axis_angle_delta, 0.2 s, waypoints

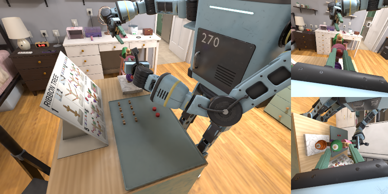R 325 -509 265, -17 87 -46, -12 45 89, 54. L 367 -265 224, -21 -97 -9, -97 21 -9, 20. Base. Camera 637 368 530, -39 -68 -62, -88 47 4

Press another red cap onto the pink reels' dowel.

right position: 0.0 -0.1 0.0; rotation: 0.65 -0.75 -0.11 0.1
left position: -0.1 0.1 0.0; rotation: 1.00 -0.05 0.00 0.4; gripper: 3.7
base: 0.0 0.0 0.0
